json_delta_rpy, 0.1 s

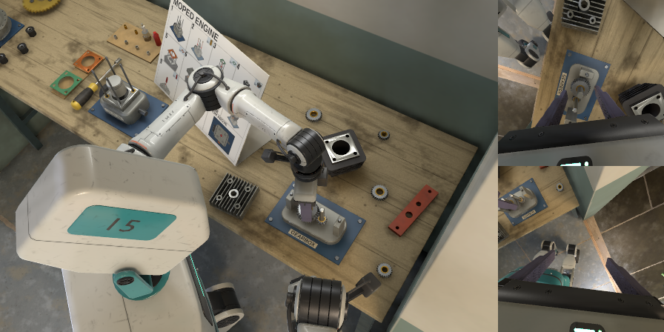R 311 -205 291, 0 0 -100, 0 -100 0, 128. L 444 136 86, 1 0 -100, 49 87 0, 68. Base. Camera 231 -358 1202, 9 50 -86, 93 -35 -11

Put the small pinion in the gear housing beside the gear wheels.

{"left": {"position": {"x": 12.5, "y": 6.1, "z": 14.7}, "rotation": {"roll": -0.5, "pitch": -1.2, "yaw": 2.6}, "grip": 0.43}}
